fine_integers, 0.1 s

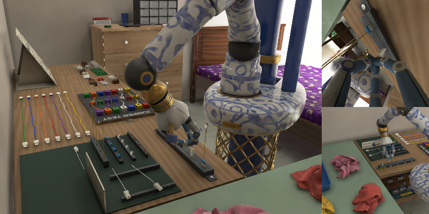R 432 -7 64, -52 29 -81, -12 -96 -27, 0, tips 0 -9 147, 4 2 145, -6 4 146. Camera 1073 298 430, -79 -50 -36, -54 84 1
43215,-687,6431,-27344,562,7888,0,0,-870,14652,412,173,14517,-630,362,14635

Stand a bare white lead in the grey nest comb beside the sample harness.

43272,-670,6295,-27345,561,7885,0,0,-579,14532,361,121,14491,-377,-16,14425
